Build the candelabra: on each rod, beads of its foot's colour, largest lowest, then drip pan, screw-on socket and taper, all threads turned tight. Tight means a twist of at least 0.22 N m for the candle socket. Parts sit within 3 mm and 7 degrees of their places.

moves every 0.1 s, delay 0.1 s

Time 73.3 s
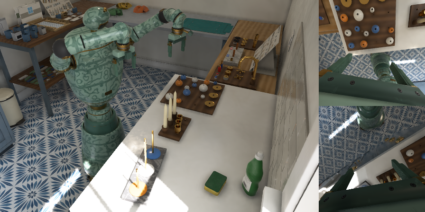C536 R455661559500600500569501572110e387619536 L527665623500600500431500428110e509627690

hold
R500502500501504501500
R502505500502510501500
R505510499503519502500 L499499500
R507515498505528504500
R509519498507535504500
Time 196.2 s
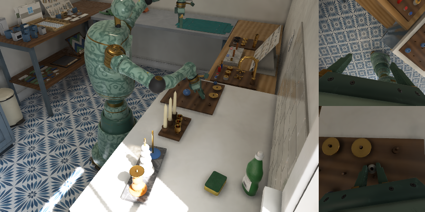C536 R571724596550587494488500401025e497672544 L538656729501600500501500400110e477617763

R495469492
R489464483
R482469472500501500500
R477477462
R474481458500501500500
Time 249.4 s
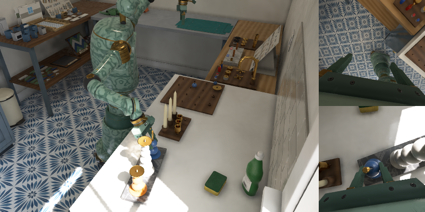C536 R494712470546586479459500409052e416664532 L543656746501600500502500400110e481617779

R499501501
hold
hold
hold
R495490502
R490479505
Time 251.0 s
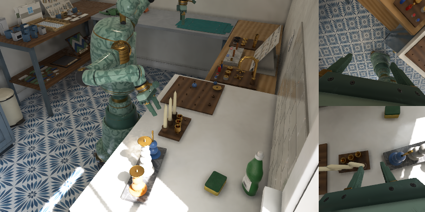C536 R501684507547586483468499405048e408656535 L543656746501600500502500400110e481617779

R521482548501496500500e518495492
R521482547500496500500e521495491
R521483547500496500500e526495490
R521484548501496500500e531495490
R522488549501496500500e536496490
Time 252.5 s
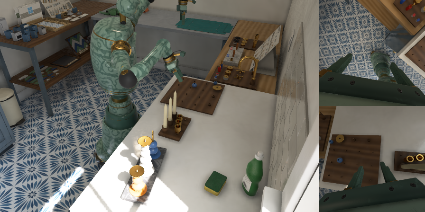C536 R534687585550587494490499401048e469658531 L543656746501600500502500400110e481617779

R519525543500496500500
R519525543500496500500
R518525543500496500500
R518525543500496499500
R518525542501496499500e533508529
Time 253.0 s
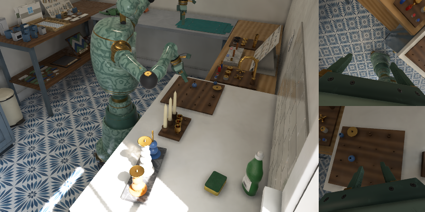C536 R545702609549587498497499400048e493667546 L543656746501600500502500400110e481617779

R517524540501496500500e529502528
R516521535500497500500e526497527
R512515526500498500500e518495520
R507509517501498500500e511495513
R503504507e504496504
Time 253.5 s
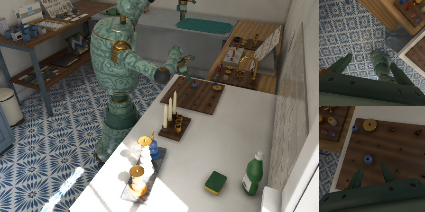C536 R553713628549587501503500400048e505665558 L543656746501600500502500400110e481617779

R501501501
hold
hold
R504506500
R508513501
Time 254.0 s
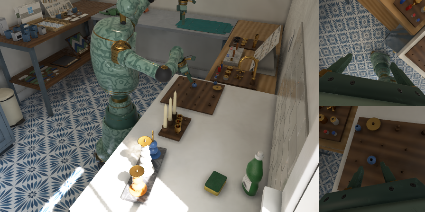C536 R554714629549587502503500400048e505666559 L543656746501600500502500400110e481617779

R511517501
R511519500
R510518500500500499500
R509516500
R507512500
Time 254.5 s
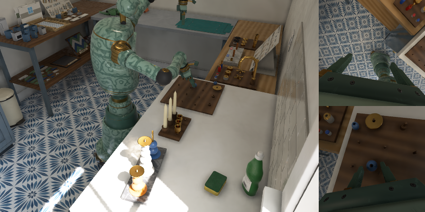C536 R560724630550587502503500400048e506671561 L543656746501600500502500400110e481617779

R504507500
R501502500
R500500500
R500500500500500500482
hold
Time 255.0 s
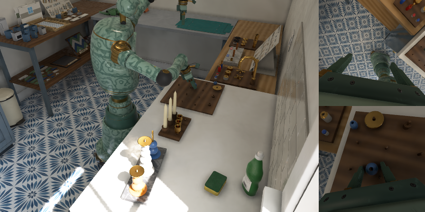C536 R561726630550587502503500400033e506673562 L543656746501600500502500400110e481617779

hold
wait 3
R499489500
R499478499
R497468491
R494465480500501500500
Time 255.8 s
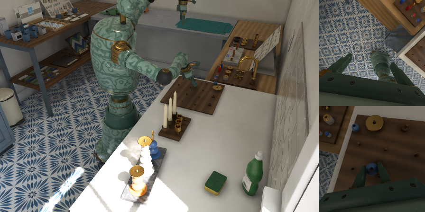C536 R561720629550587502503500400033e506668560 L543656746501600500502500400110e481617779

R490471467500503500500
R487481456500504500500
R486485452500504500500
R485485451499504500500
R485485451499504500500
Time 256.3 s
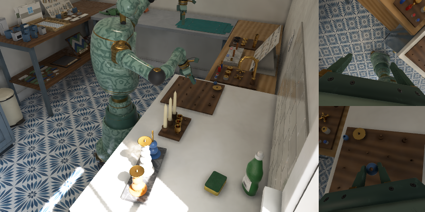C536 R555707608550586499498500400033e490662543 L543656746501600500502500400110e481617779

R486485451500504500500
R486486451500504501500
R486485451500504500500
R485485451499504500500
R485485451499504500500
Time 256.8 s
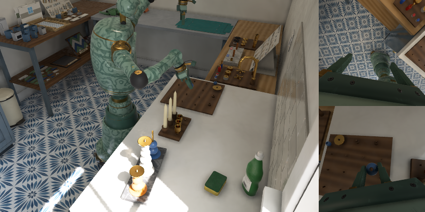C536 R548699581550586495490500400033e467658531 L543656746501600500502500400110e481617779

R486486452500504500500
R486485451500504500500
R486485451499504500500
R486486451499504501500
R486485451500504501500
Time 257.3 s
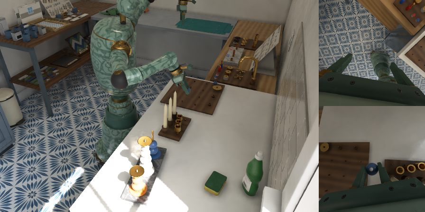C536 R540692554549586491483500401033e447655527 L543656746501600500502500400110e481617779

R485485452500504500500
R485485452499504500500e477501500
R484486452499504500500e481503501
R482488452500505500500e481501502
R479490453500505500500e482500502
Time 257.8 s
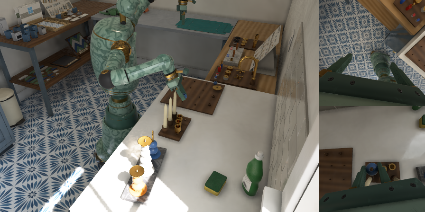C536 R532684527549587488476500403033e434655527 L543656746501600500502500400110e481617779

R476492454499504500500e480500503
R472494456499504500500e481501503
R468497458500504500500e480502504
R466499460500504500500
R464502462499504500500
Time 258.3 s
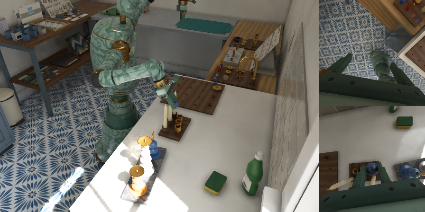C536 R517681503548587485469501405033e422656529 L543656746501600500502500400110e481617779

R463503464499504500500
R462504465500503500500
R462504464500504500500
R464504466499504501500e488502505
R468503470499503501500e493504503
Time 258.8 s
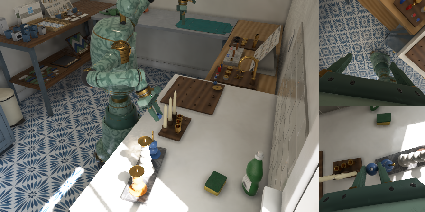C536 R497683483547587481462500407033e413656533 L543656746501600500502500400110e481617779

R477502478500502500500e494501503
R484501485500502500500e497499501
R491500493
hold
hold
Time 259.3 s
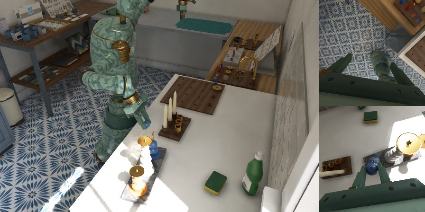C536 R487684474546587480460500409033e411656533 L543656746501600500502500400110e481617779

hold
R509501496
R517502492
R517503492
R512503494
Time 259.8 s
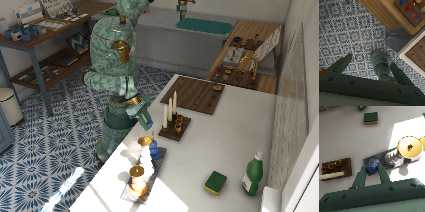C536 R492685472546587480460500409033e417656531 L543656746501600500502500400110e481617779

R506504497
R502505499
R500505500
R500505500
hold
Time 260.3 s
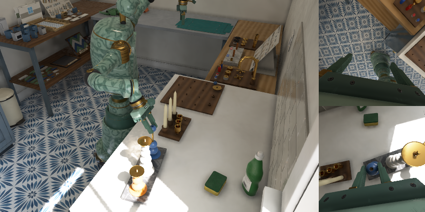C536 R494688470546587480460500409033e418656531 L543656746501600500502500400110e481617779

R499501501500500500497
hold
hold
hold
hold
R500509500
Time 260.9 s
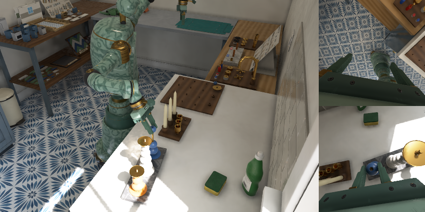C536 R494688470546587480460500409033e418656531 L543656746501600500502500400110e481617779

R500520500
R500527500
R499529500e496512502
R499523500
R499514500500500500514
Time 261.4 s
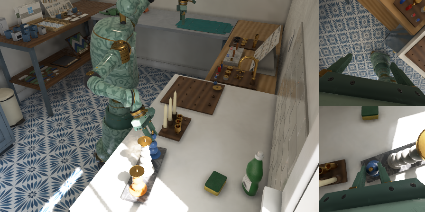C536 R495701470546587480460500409033e417661531 L543656746501600500502500400110e481617779

R499506501
R500501501
hold
hold
hold
R492493503
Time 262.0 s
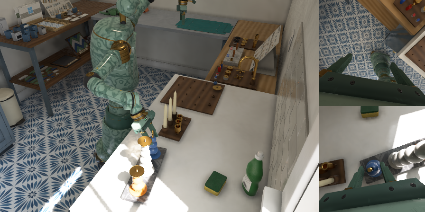C536 R495703470546587480460500409047e416661531 L543656746501600500502500400110e481617779

R484485507
R479478515
R480475524500500500494
R494480535500499500500e480498510
R511488544501497500500e489502506
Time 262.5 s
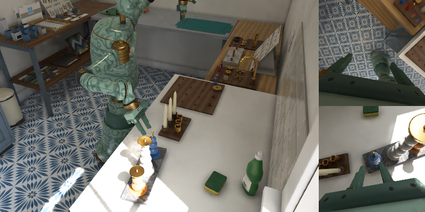C536 R487693481546586479460499408041e405659536 L543656746501600500502500400110e481617779

R520493548501496500500
R522494549501496500500
R522494549501497500500
R522494549501497500500e505501497
R522494549500497500500e510502495
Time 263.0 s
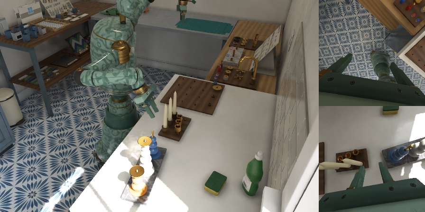C536 R498689507547587482465500406041e404658537 L543656746501600500502500400110e481617779

R522494549500497500500e511498494
R522494549501496500500e515497492
R522494549501496500500e520497490
R522493548501497499500e526499489
R522494548501497500500
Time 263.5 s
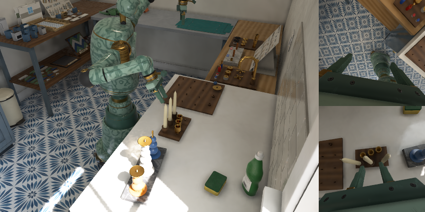C536 R510686534548587485471499404041e414657532 L543656746501600500502500400110e481617779

R523495548501497500500
R524497547500497500500
R525499546500496500500
R527502546501496500500
R529505544501497500500
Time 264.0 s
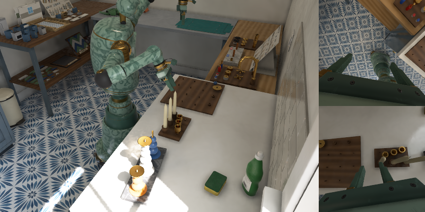C536 R523685560548587488476500403041e438655527 L543656746501600500502500400110e481617779

R530508542500497499500
R531510540500497499500
R532512539501497500500
R533514538501497500500
R533514537500497499500e549503518
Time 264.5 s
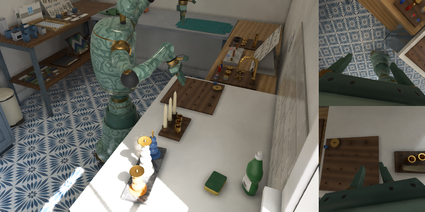C536 R541691582549587491481500402041e469657531 L543656746501600500502500400110e481617779

R533514537500497499500
R534513537500496499500
R534514537500496500500
R533515537500497500500
R533515537500497499500
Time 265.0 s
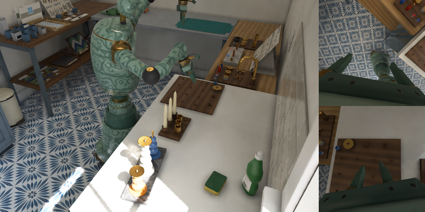C536 R559699603549587493487500401041e494660546 L543656746501600500502500400110e481617779

R534514536500497499500
R534514536501497499500
R534514536501497499500e527504535
R534514536500497500500e525499537
R534514536500497499500e523501540
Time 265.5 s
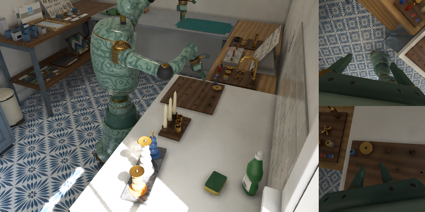C536 R578707624549587496492500400041e510663565 L543656746501600500502500400110e481617779

R531513534500497499500e519500538
R527512529500497499500e515501535
R521508521e510502527
R513504512
R506501505
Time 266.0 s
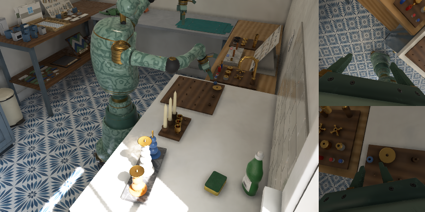C536 R590713638550587498496500400041e517664583 L543656746501600500502500400110e481617779

R502500501
R500500499500499500500
hold
R500499499
R501500499
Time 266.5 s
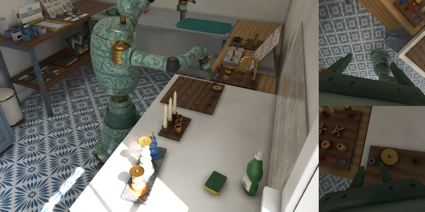C536 R591713639550587498497500400041e518664583 L543656746501600500502500400110e481617779

R504506500
R507513501
R510517500
R510517500
R509517500
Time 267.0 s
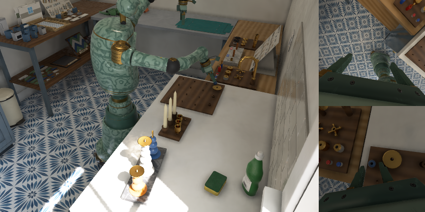C536 R595720639549587498497500400041e518668587 L543656746501600500502500400110e481617779

R509515499
R506512499
R504507500
hold
hold
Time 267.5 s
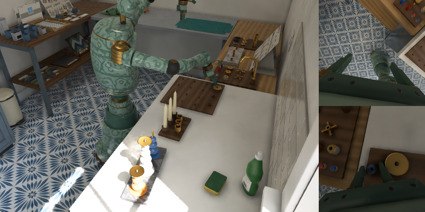C536 R599726639550587498497500400041e518671590 L543656746501600500502500400110e481617779

R499499499500500499482
hold
R500500500
hold
R500500500500500500497
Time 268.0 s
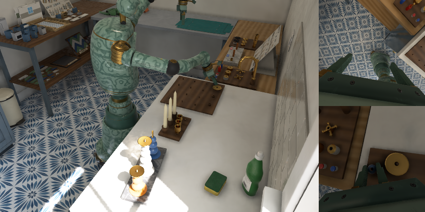C536 R599726639550586498497500400025e518671590 L543656746501600500502500400110e481617779

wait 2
R500489500
R499478499
R494468492
R488465482500501500500
R480471470500502501500
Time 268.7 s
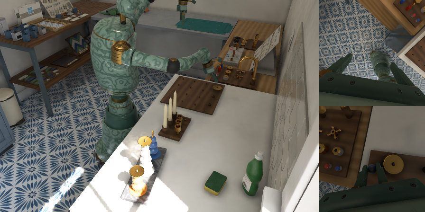C536 R597716636551586498497500400025e518664584 L543656746501600500502500400110e481617779

R474480462501502501500
R472484458500502500500
R471484457500502500500
R471485457500502501500
R471485457500502501500
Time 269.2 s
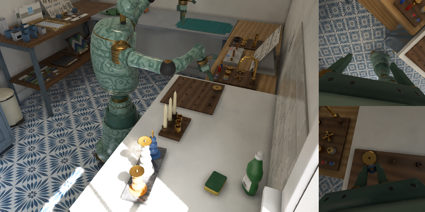C536 R583705615550586497493500400025e506659560 L543656746501600500502500400110e481617779

R471485457500502500500
R470485456
R471485456500502501500
R471485457
R471485458499502501500
